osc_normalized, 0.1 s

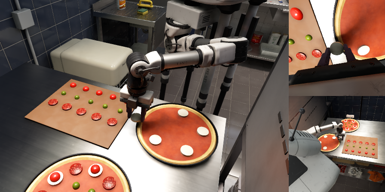R 664 206 59, 1 1 -100, -49 87 0, 42. Base. Camera 1020 640 614, -52 -58 -63, -76 64 4

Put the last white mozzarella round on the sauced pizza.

[-0.117, 0.032, -0.011, 0.000, 0.000, 0.000, 0.28, 0.000, 0.000, 0.000]
